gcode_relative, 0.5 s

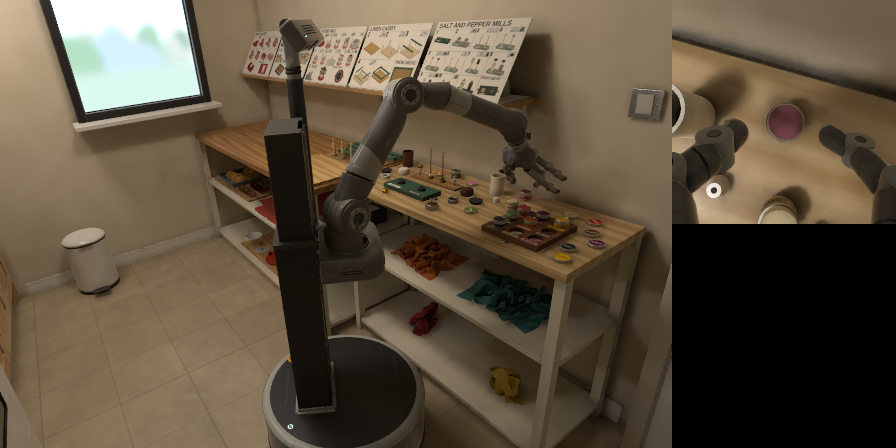R 733 263 79, 37 33 -87, 69 -73 2, 61, tips 0 -43 176, 30 124 157, 0 41 178, -30 122 159. Base. Camera 3 -1243 675, 2 91 -42, 100 -5 -8

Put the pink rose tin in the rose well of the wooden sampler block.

G91 G1 X7.4 Y8.0 Z-6.5 A-0.4 B-0.1 C1.3 S60.6
